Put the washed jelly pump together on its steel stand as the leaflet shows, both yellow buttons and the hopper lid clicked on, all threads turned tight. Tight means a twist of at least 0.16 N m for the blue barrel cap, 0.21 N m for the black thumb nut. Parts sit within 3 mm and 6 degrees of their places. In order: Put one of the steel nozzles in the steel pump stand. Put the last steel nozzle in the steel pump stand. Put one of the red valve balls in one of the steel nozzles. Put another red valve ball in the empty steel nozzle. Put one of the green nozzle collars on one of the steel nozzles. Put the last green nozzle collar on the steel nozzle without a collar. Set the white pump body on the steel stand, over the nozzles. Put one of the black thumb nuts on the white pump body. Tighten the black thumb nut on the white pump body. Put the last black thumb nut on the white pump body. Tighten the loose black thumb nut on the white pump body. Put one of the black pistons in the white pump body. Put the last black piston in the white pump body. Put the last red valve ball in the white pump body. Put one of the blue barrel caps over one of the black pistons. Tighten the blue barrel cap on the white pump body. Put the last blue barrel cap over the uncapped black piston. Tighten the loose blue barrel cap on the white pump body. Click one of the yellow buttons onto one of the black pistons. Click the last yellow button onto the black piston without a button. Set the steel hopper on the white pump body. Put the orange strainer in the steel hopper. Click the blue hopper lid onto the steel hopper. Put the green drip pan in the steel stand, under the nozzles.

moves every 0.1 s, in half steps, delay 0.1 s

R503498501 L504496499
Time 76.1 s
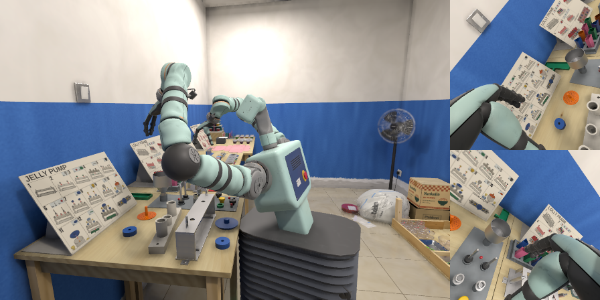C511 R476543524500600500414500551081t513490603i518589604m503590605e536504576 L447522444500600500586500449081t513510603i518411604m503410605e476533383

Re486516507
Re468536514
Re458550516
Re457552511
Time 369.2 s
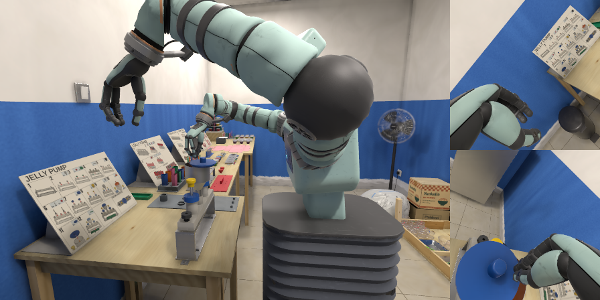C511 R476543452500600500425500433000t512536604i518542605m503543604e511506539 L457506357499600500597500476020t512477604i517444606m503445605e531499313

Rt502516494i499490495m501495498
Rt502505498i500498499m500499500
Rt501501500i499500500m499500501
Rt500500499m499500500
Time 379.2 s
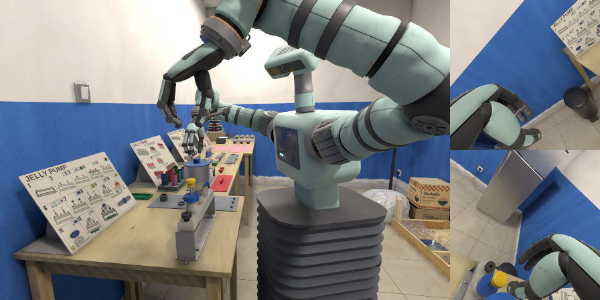C511 R479537433501600498454499411028t512519604i518560605m503560605e480502529 L494506338500600500599500512020t512477604i517444606m503445605e579499323

B500472575
B499473572
B499474567
B500477560
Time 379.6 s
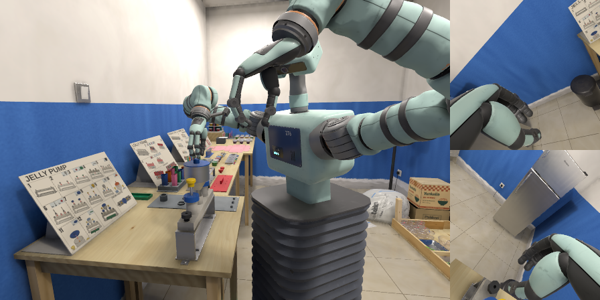C511 R483537424502600498475499403028t512519604i518560605m503560605e464502517 L519506334500600499594501533020t512477604i517444606m503445605e605499338

B500481551
B500484541
B499488530
B499493519
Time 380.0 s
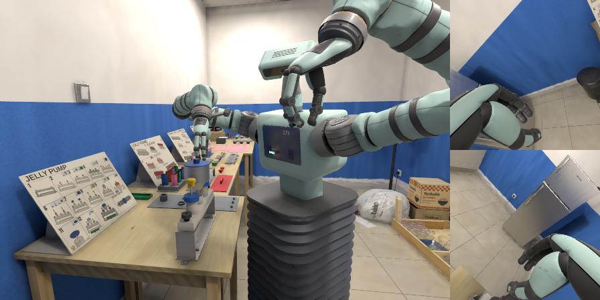C511 R486537419502600498487499401028t512519604i518560605m503560605e456502508 L533506334500600499589500545020t512477604i517444606m503445605e618499349

hold
hold
hold
hold
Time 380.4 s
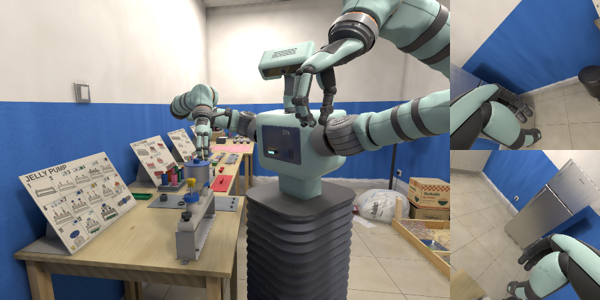C511 R487537418502600498489499401028t512519604i518560605m503560605e455502508 L536506334500600499588500547020t512477604i517444606m503445605e620499351

hold
hold
hold
hold
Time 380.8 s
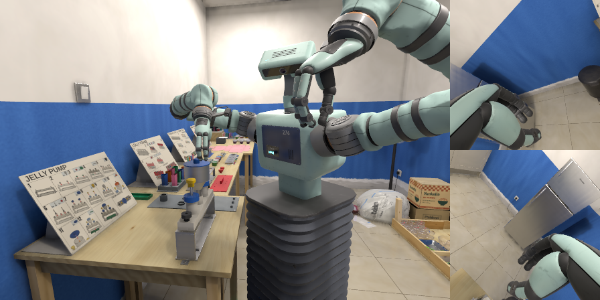C511 R487537418502600498489499401028t512519604i518560605m503560605e455502508 L535506334500600499589500546020t512477604i517444606m503445605e620499350

hold
R484496523500508500500t500501500
R464496547500518500500t501505500i499497500m501499500
R447498573500526500500t500501500i500499500
R432498590501532502500m500499500
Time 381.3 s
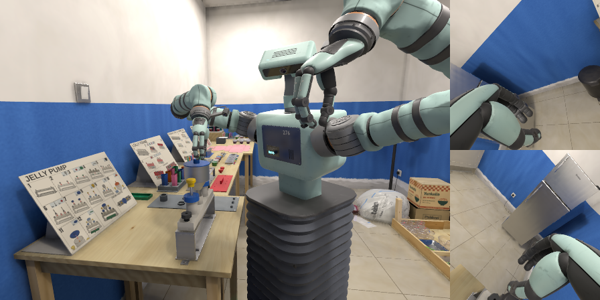C511 R482537424502600498480498402025t513521604i518558605m503559605e455501519 L535506334500600500589500546020t512477604i517444606m503445605e620499350

R423502601503536501500
R419506603503538501500
R419510603503540501500
R419512603503540501500
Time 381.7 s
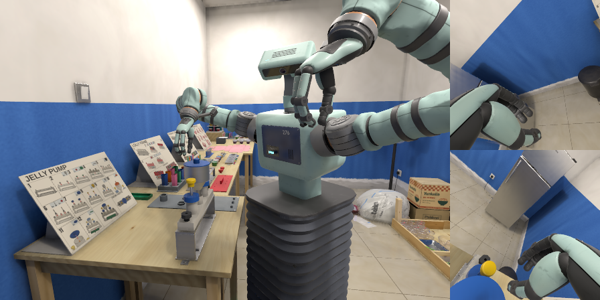C511 R465538445501600498454499411026t513520604i518559605m503559605e461501543 L535506334500600499589501546020t512477604i517444606m503445605e620499350

R419516603501538502500
R419522603501538502500
R419526603501538502500
R419530603501538502500
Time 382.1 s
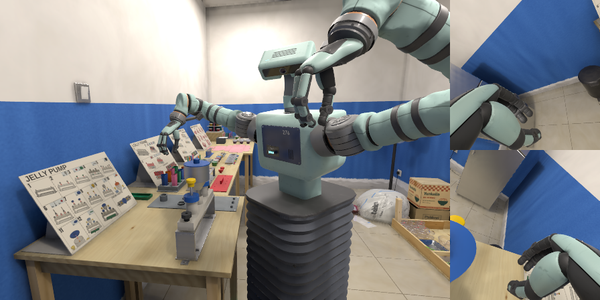C511 R447543467500600498430499428026t513520604i518559605m503559605e472501561 L535506334500600499589501546020t512477604i517444606m503445605e620499350

R421534599500538500500
R423538598500538500500
R423544598500536500500
R424548595498534501500
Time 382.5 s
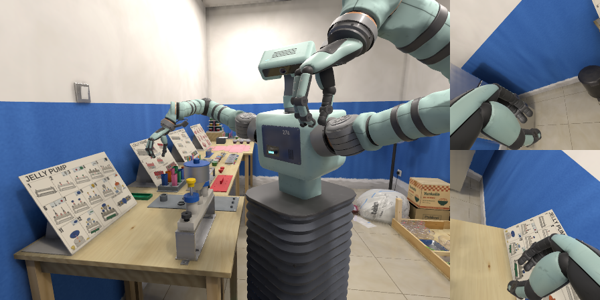C511 R429551489500600497413499451026t513520604i518559605m503559605e481501570 L535506334500600499589500546020t512477604i517444606m503445605e620499350

R425552594498534501500
R427556593500534500500
R427558593498534501500
R427560593498534501500
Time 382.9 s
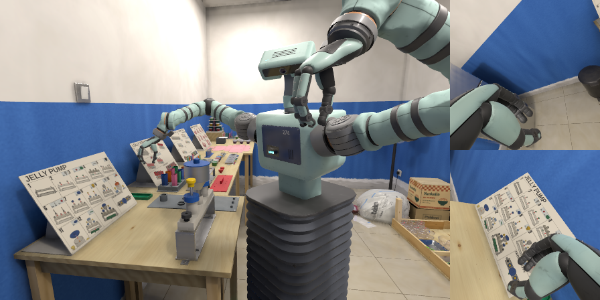C511 R413563509500600496403499474026t513520604i518559605m503559605e482502572 L535506334500600499589501546020t512477604i517444606m503445605e620499350

R428560590498534501500
R429560585498532501500
R429566575500530500500
R431570562500526500500e456542469
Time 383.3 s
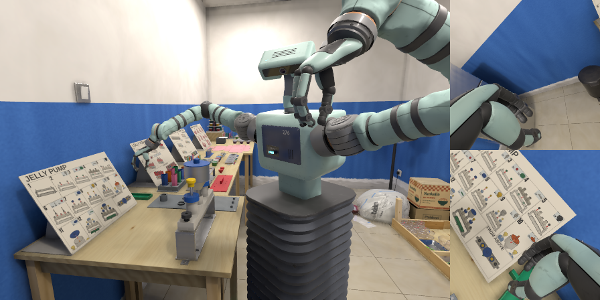C511 R399575526500600494400499495026t513520604i518559605m503559605e479506571 L535506334500600499589501546020t512477604i517444606m503445605e620499350

R434576545498520501500
R437578527499516503500
R443578511501512502500
R448576498501508502500
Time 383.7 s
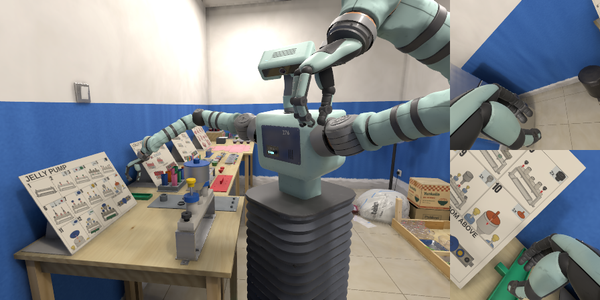C511 R384592536500600493401501511026t513520604i518559605m503559605e469517563 L535506334500600499589500546020t512477604i517444606m503445605e620499350

R460564490
R472548487
R486524490
R497506495
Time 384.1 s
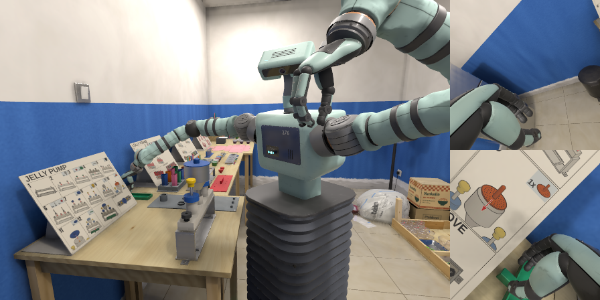C511 R374607535500600493401501515026t513520604i518559605m503559605e462531552 L535506334500600499589500546020t512477604i517444606m503445605e620499350

hold
R502498499
hold
R502500499
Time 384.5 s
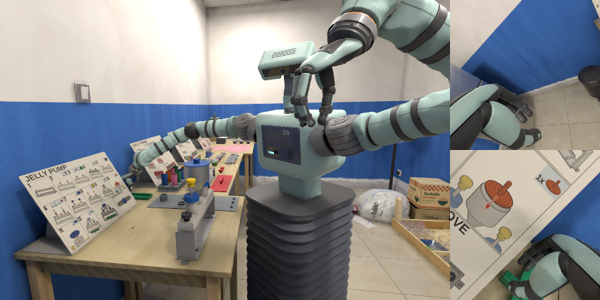C511 R374607535499600493401500515026t513520604i518559605m503559605e462531552 L535506334500600499589500546020t512477604i517444606m503445605e620499350

R502512499500502500500
R500524500t500503500i500497500m500498500
R500528500t500505500i500495500m500496500
R502524499m500495500
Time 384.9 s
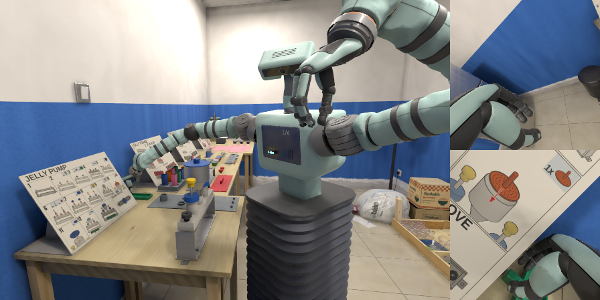C511 R373611535499600493401500516024t513521604i518557605m503558605e461535550 L535506334500600499589500546020t512477604i517444606m503445605e620499350

R503514498m500499500
R503502501t501510497i499494498m500497499
Rt500503499i499498499m500499500
Rt501507498i500495499m500497499
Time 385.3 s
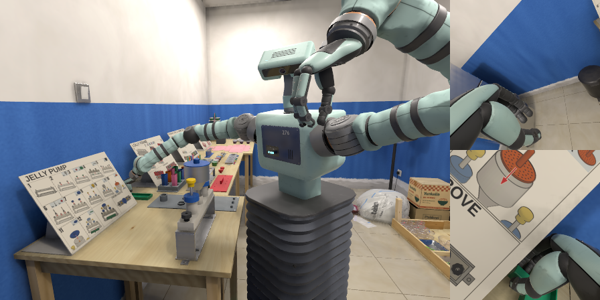C511 R373614535499600493401500516013t513528604i518552605m503554605e461536549 L535506334500600499589500546020t512477604i517444606m503445605e620499350

Rt501513495i500491497m500495498
Rt502518493i500487496m500494498
Ri499488495
Rt502517493i499487495m501495498
Rt502518493m501494498
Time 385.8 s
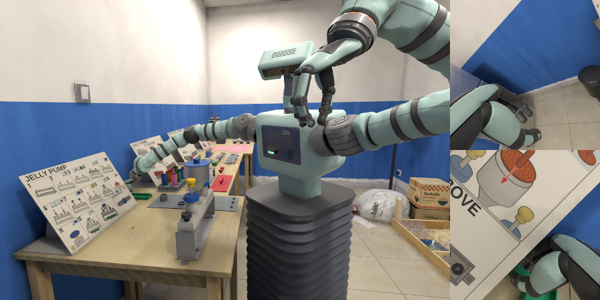C511 R373614535499600493401500516009t513530603i518551604m504552604e461536549 L535506334500600499589500546020t512477604i517444606m503445605e620499350

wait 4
R503494498
hold
R503496501
hold
